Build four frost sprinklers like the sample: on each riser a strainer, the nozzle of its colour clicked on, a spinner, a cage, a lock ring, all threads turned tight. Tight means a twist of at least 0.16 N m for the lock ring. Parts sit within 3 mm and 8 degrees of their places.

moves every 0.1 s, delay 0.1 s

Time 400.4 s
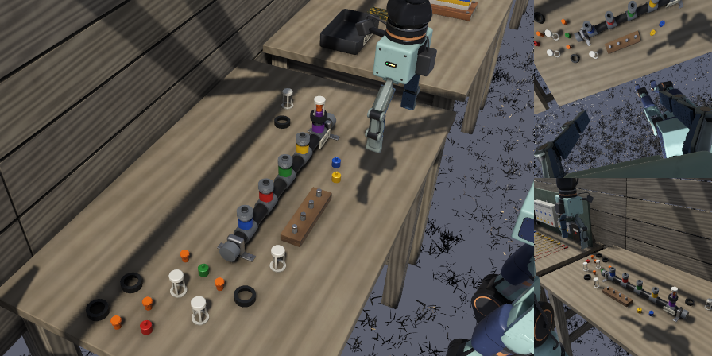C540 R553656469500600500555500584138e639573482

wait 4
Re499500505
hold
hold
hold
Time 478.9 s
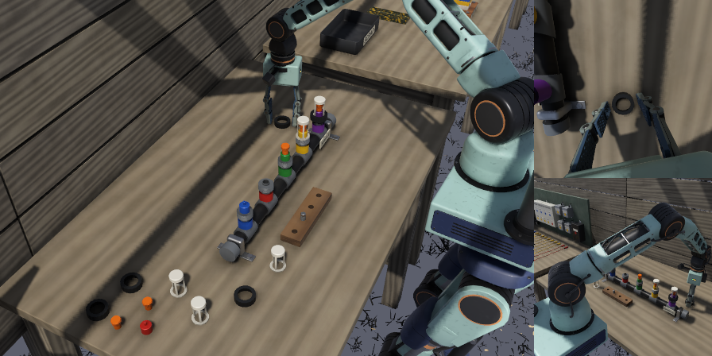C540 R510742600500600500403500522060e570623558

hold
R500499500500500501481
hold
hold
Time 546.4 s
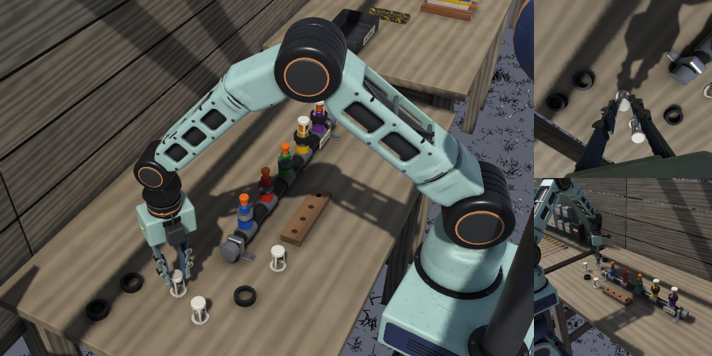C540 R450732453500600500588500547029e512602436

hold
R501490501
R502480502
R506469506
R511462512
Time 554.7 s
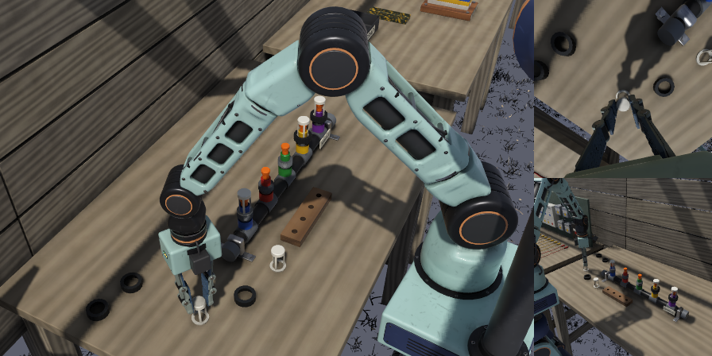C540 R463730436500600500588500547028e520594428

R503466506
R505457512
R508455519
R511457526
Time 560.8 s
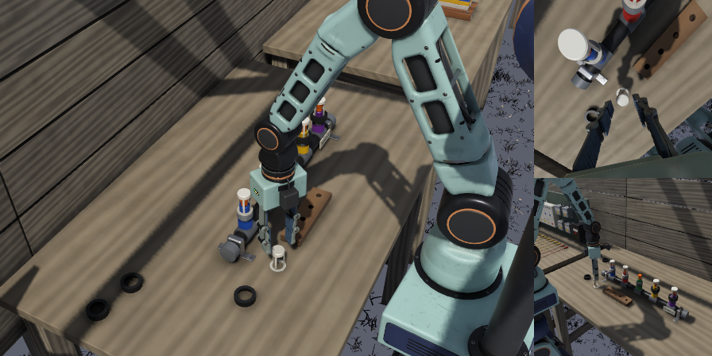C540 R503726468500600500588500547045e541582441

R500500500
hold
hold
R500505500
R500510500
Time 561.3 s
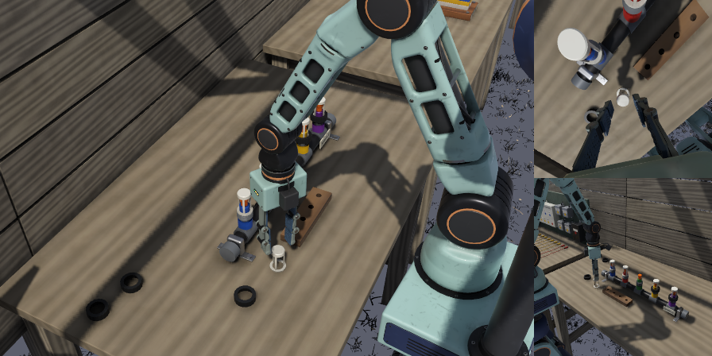C540 R503727468500600500588500547045e541582442

R501512500500501500500
R500511500
R500507499
R500504500
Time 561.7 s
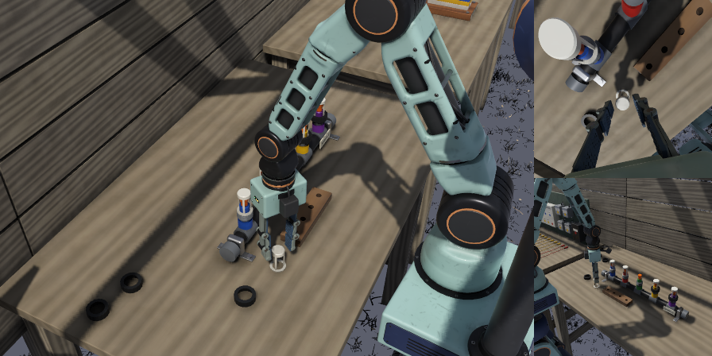C540 R503731468500600500588500547045e537585444

hold
R500500500
R500500500500500500481
hold
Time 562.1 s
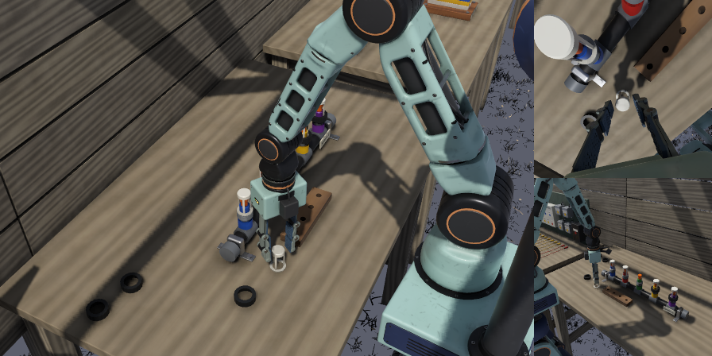C540 R503732468500600500588500547043e537585444

R500500500
hold
hold
hold
R500489500
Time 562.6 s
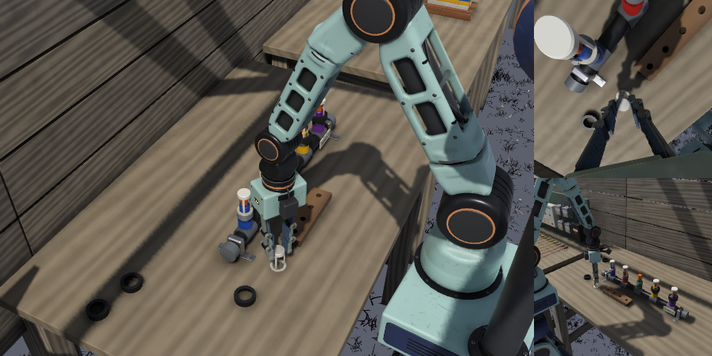C540 R503732468500600500588500547028e537585444

R500476502
R501462507
R501454513
R501452520
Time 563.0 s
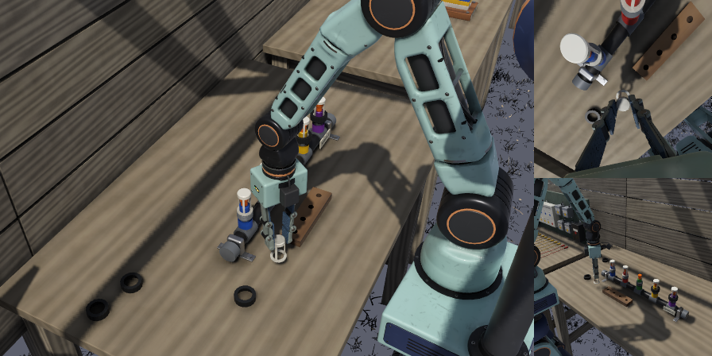C540 R503720470500600500588500547028e548579439

R502453528
R503458536
R503463541
R503469545
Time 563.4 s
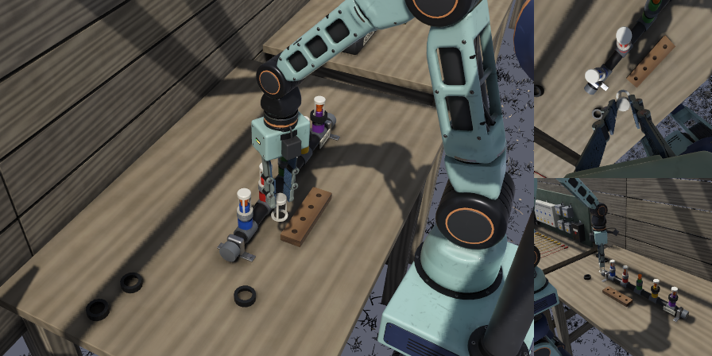C540 R504700483500600500588500547028e557576438

R503475548
R504480552
R504485553
R504491554
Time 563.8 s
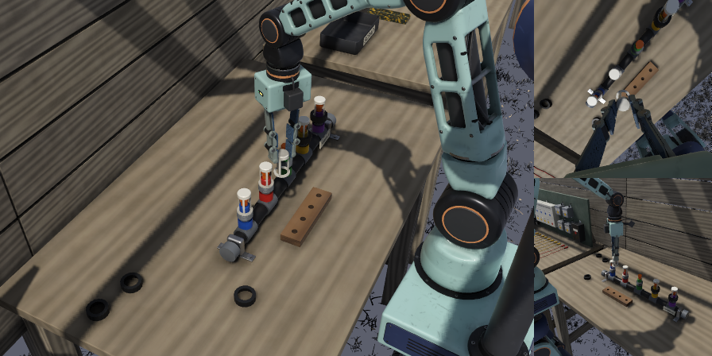C540 R506689504500600499588500547028e554578446

R504497554
R504507549
R503515543
R502519528
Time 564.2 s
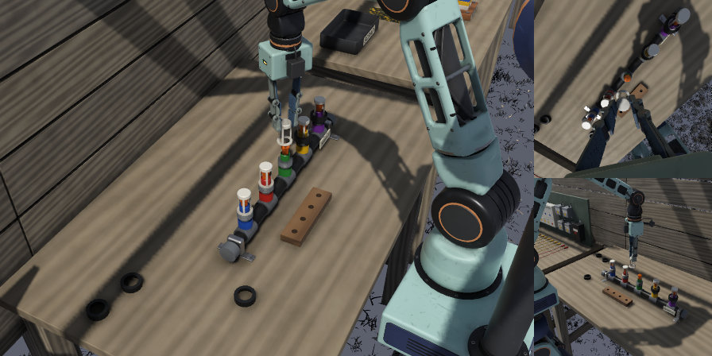C540 R509690527500600499588500547028e547585459

R501518513
R500512503
R499505500
hold
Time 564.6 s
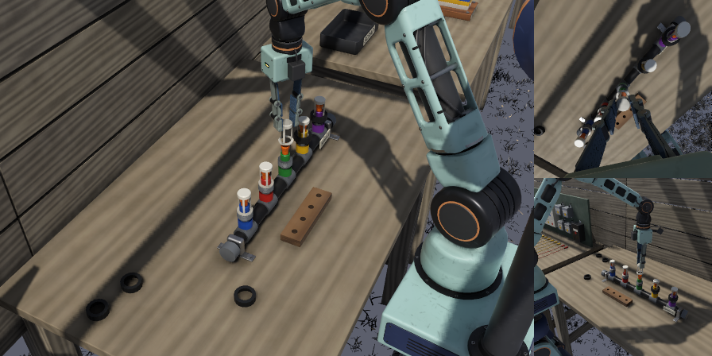C540 R509696532500600499588500547028e545588462

R500500499
hold
hold
R500503500
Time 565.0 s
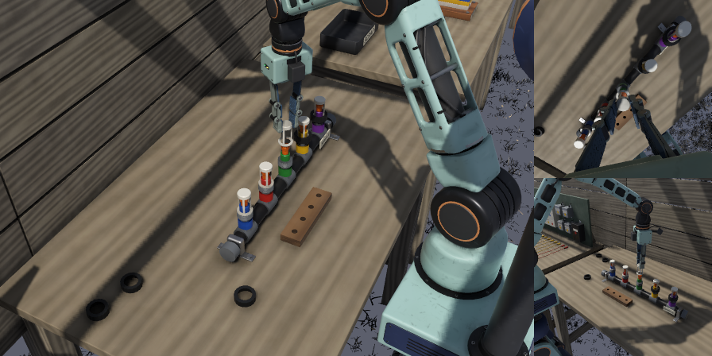C540 R509696532500600500588500547028e545588462

R500506501
R500508501
R500510500
R500513499
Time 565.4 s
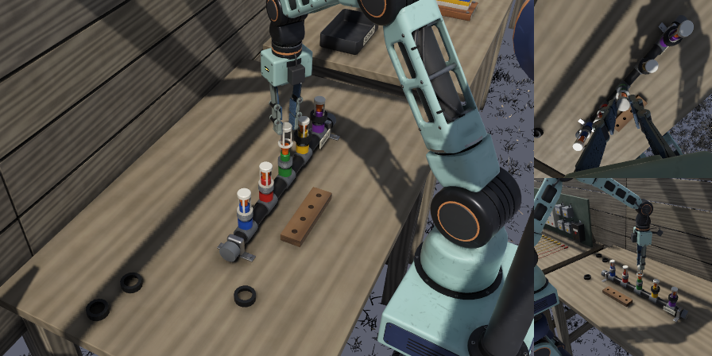C540 R509699533500600500588500547028e544589463

R500514500
R500513500
R501513500
R500512500
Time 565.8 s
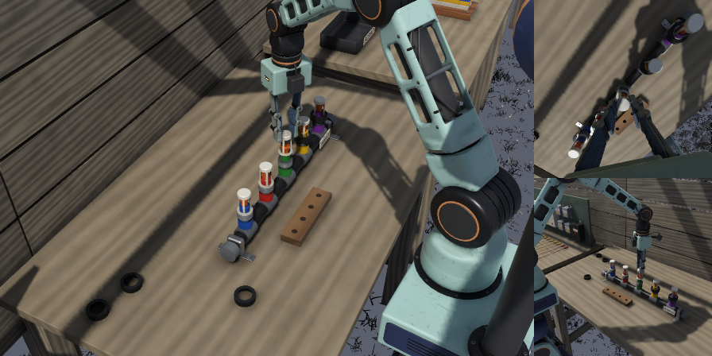C540 R509705532500600500588500547028e543590465

R500511500
R500507500
R500504500
hold
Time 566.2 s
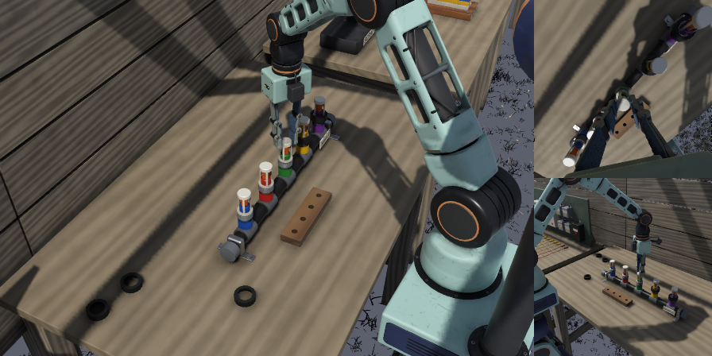C540 R509709532500600500588500547028e542591466

hold
R500501500500500500511
hold
hold
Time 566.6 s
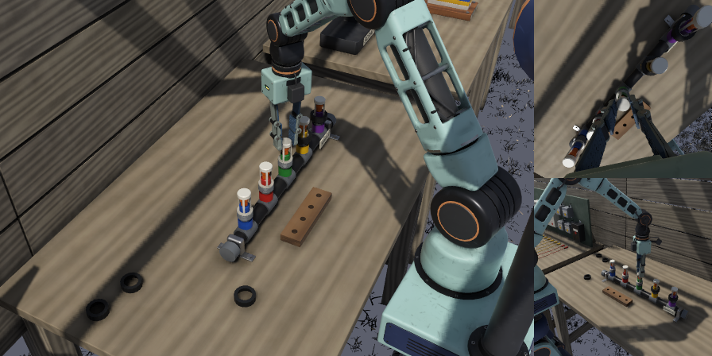C540 R509709532500600500588500547034e542591466

hold
R500498500
R500490500500499500500
R499480498500498500520
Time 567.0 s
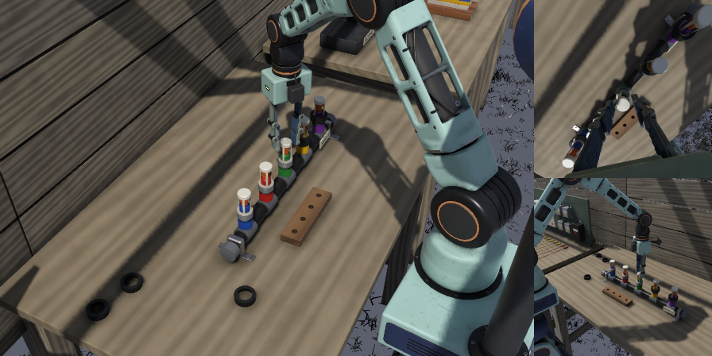C540 R509709532500600500588500547040e542591466

R497470489500493500500
R494465477500486500500
R491471464500481500500
R489482456500480500500
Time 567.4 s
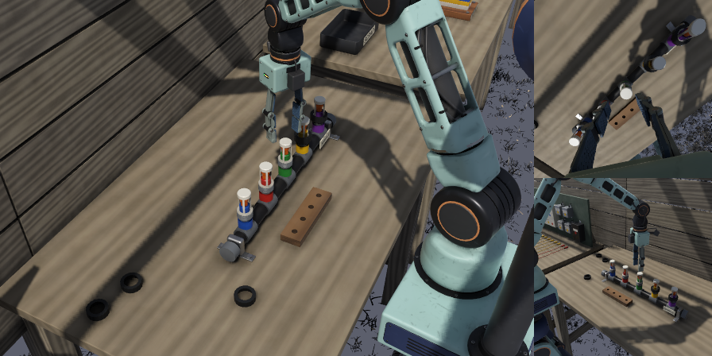C540 R507695526500600500580500560060e548584457

R487491452500478500500
R487497451500476500500
R487502450499474499500
R487505451499474499500
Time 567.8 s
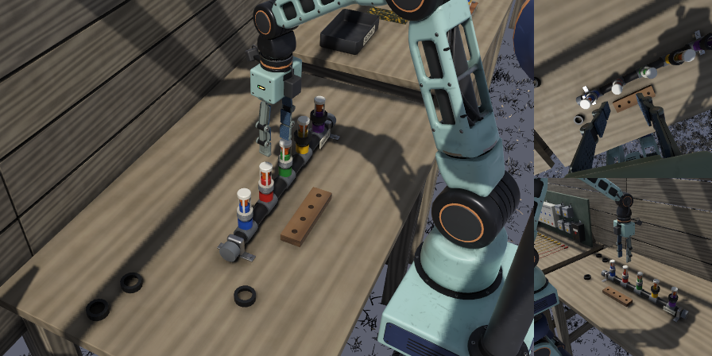C540 R501692504500600501555500584060e553578446

R488509452499473500500
R488512452499472500500
R488515453500473500500
R487518455500473500500
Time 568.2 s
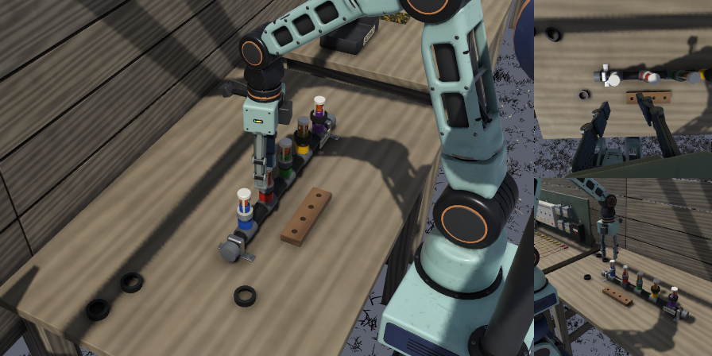C540 R495697483500600500515500599060e554577440

R488521455499473500500
R489524457499474500500
R490528460499475500500
R490533462499475500500
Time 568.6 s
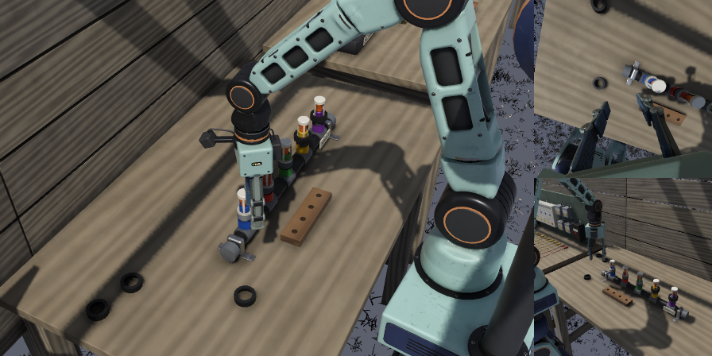C540 R490706464500600500475500597060e549578439

R491537466500477501500
R493540471500479501500
R495542479499482500500
R496539487499486500500
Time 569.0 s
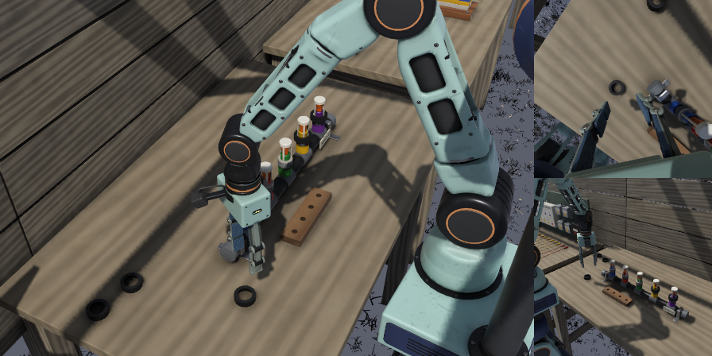C540 R486723450500600500443500582060e536585441

R498530493500491501500
R500520497
R500511499
R500505500500500500500
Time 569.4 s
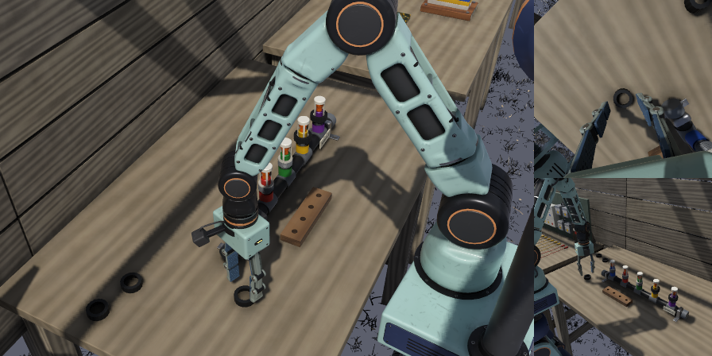C540 R485736447500600500435500576060e529590443

hold
hold
hold
R500505500
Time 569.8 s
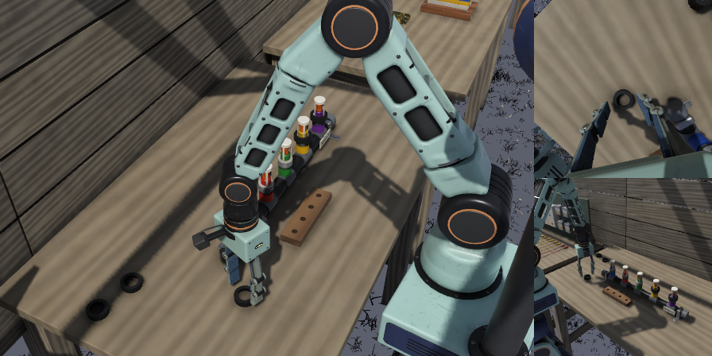C540 R485736447500600500435500576060e528590443

R500509500
R499511500
R499510500
R500507500
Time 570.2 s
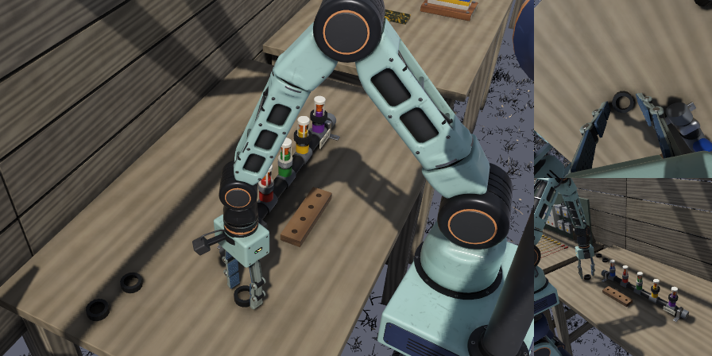C540 R485740447500600500435500576060e525592443

R500503500
R500501500
R501501500500500500481
hold
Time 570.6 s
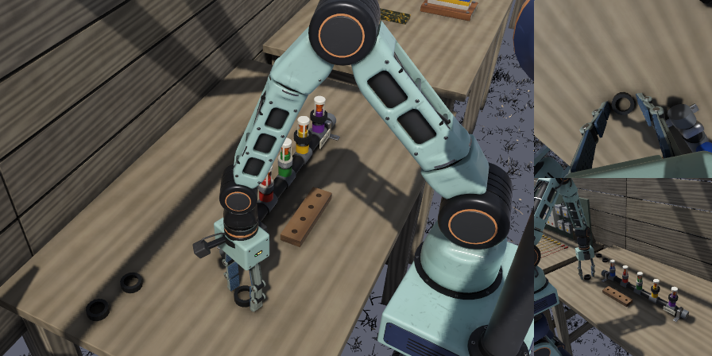C540 R485741447500600500435500576059e524593443

hold
hold
hold
hold
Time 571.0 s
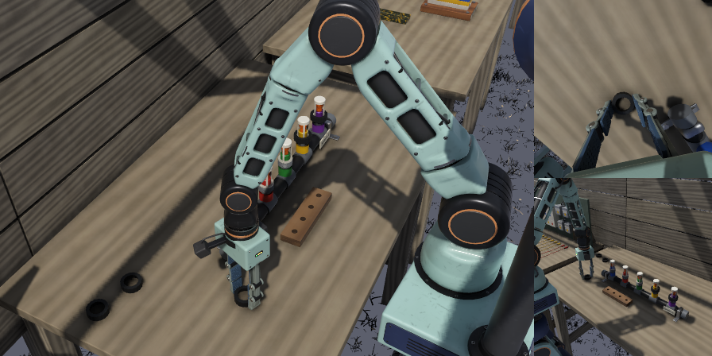C540 R485742447500600500435500576044e524593443

R500499500500500500495
hold
R500500500
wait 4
R500489501500495500500
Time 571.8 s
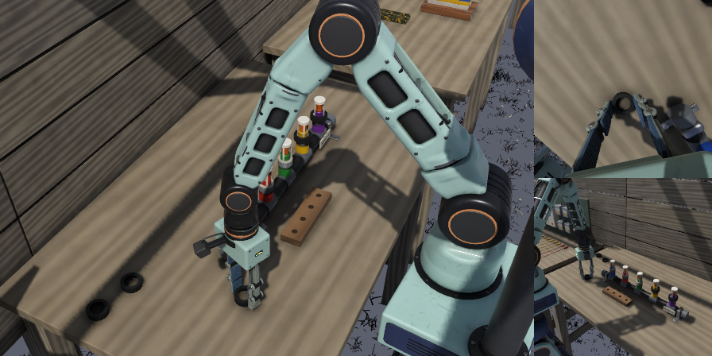C540 R485741447500600500435500576044e524593443

R500476502500487500500e519486500
R500462507500475500500e530481505
R499454512499463500500e537480510
R499452521499454500500e538482513
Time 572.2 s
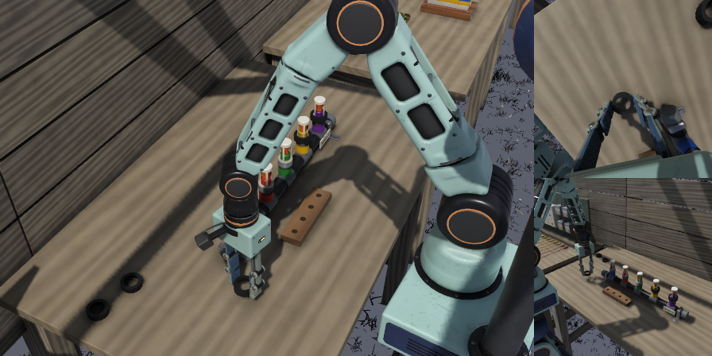C540 R485729449500600500416500554044e537585445

R500454527500450500500
R499458534501447500500
R499463538501447499500
R499468543500447499500
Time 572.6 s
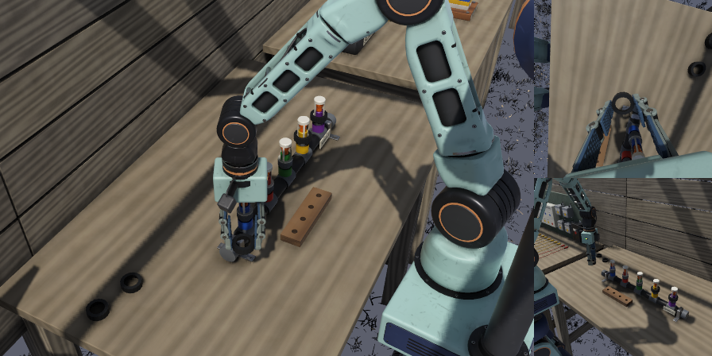C540 R485709462500600500402500481044e551580450

R499473547500449500500
R499483548500456500500
R499492545500465500500
R499503533500477500500
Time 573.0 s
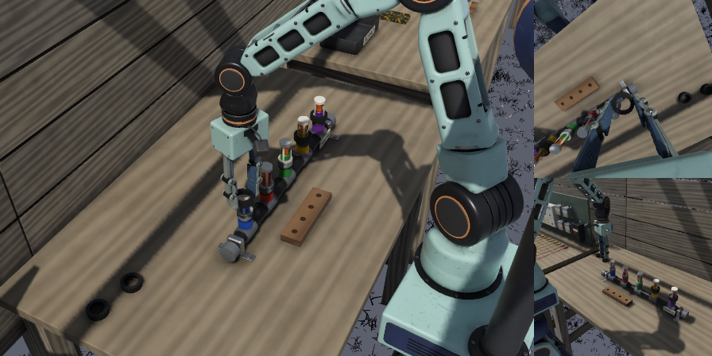C540 R485699482500600500438500422044e555583460

R500511518501490500500
R500510506501497500500
R499505501
R500502500
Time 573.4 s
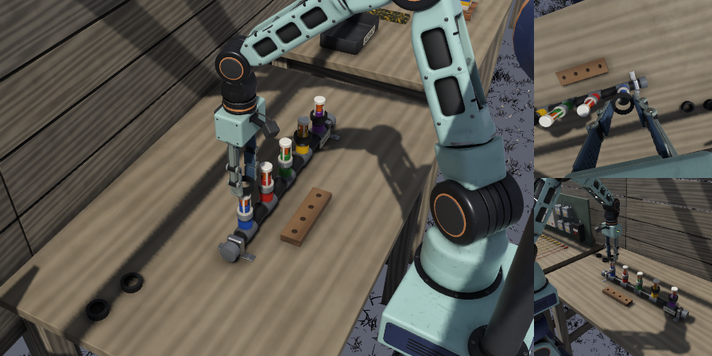C540 R485703489501600500450500413044e554585464

hold
hold
hold
R500503500
R499506500
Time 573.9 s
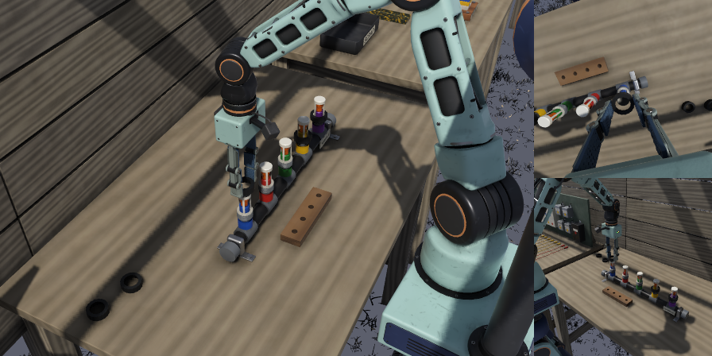C540 R485703489500600500450500413044e554585464

R499509500
R500512500
R500516500
R500520500
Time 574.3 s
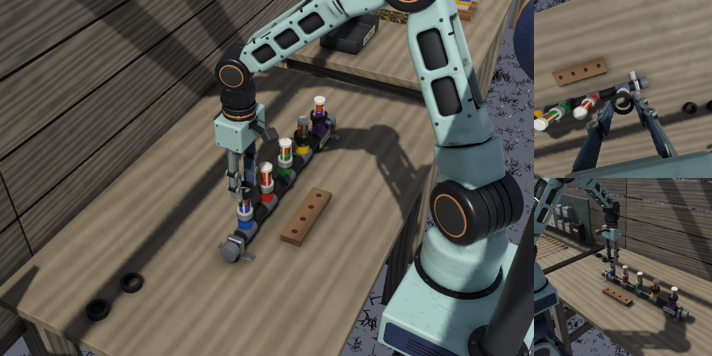C540 R485707489501600500450500413044e552587466

R500521500
R500520500
R500516500
R500512500
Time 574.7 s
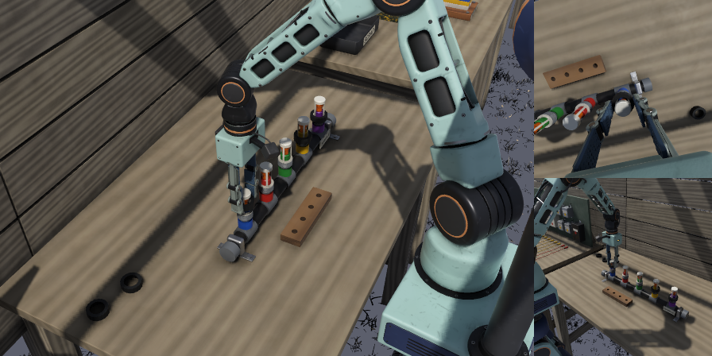C540 R485716489501600500450500413044e549590469

R500507500
R500504499
hold
hold
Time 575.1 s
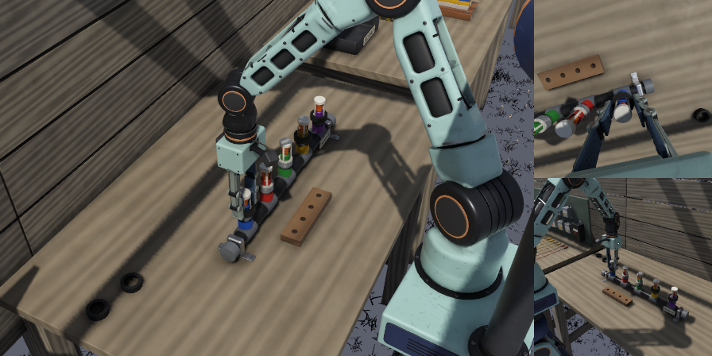C540 R485719489501600500450500413043e548591470

R500503500500517500500
R500503500500536500500
R500503500500548500500
R500503500500553500500
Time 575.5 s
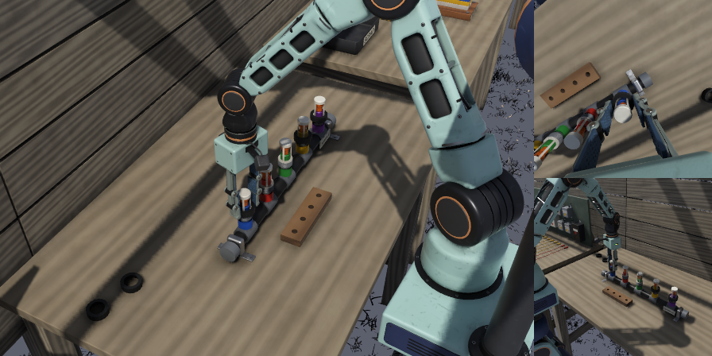C540 R485719489500600500418500443043e546590467

R500503500500555500500
R500503500500556500500
R500503500500557500500
R500503500500557500500
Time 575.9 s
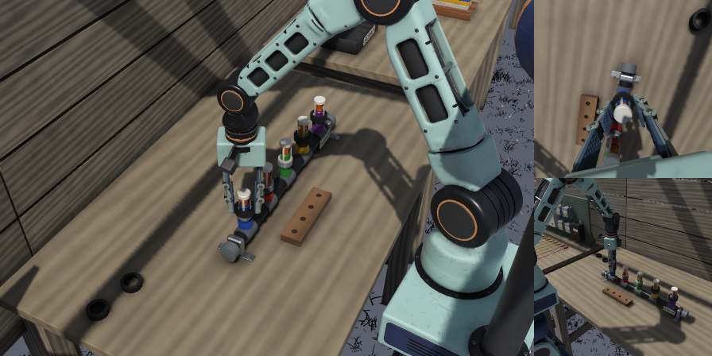C540 R485719489500600500403500523043e542588461

R500503500500556500500
R499503500500556500500
R499503500500557500500
R499503500500556500500
